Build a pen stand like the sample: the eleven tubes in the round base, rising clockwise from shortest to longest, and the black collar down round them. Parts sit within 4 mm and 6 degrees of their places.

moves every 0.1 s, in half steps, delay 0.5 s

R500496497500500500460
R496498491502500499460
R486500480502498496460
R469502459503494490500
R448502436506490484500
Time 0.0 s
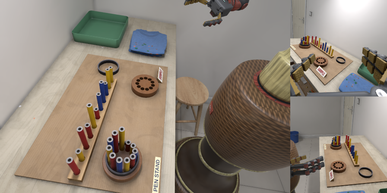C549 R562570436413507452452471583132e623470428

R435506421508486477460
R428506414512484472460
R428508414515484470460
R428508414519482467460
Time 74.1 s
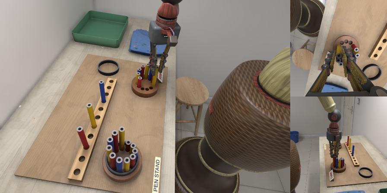C549 R523604381500600500403500475022e580450364

R487436495500506500500
R464442484500510500500
R439458472500514500500
R418482460499520498500
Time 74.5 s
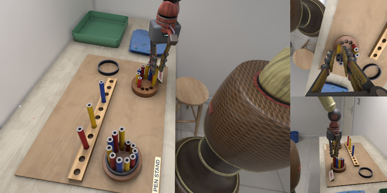C549 R523603381500600500403500475022e581449364

R405498452499526498500
R403508448500528500500
R403510448500528503500
R406510449500526503500
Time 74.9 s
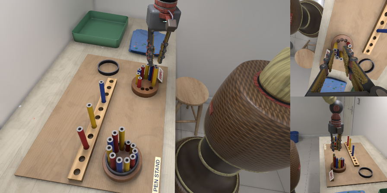C549 R518591379499600500402499480026e586445361

R407510451498522501500
R415510455498516501500
R428510463
R453508474
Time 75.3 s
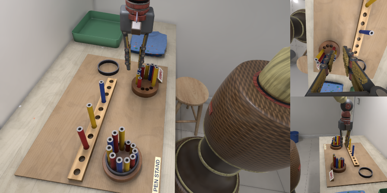C549 R498591370501600501400501498026e575450358

R472504485
R488500494
hold
Re487498499
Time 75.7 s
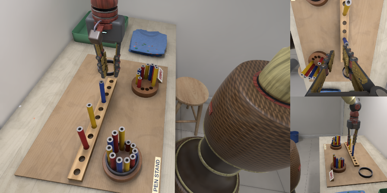C549 R479594360501600500401501512026e561458354

hold
R504498502
hold
hold
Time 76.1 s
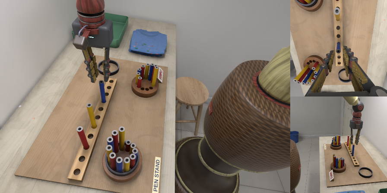C549 R473595357501600500401501512026e555462353

hold
hold
R502496503
hold
hold
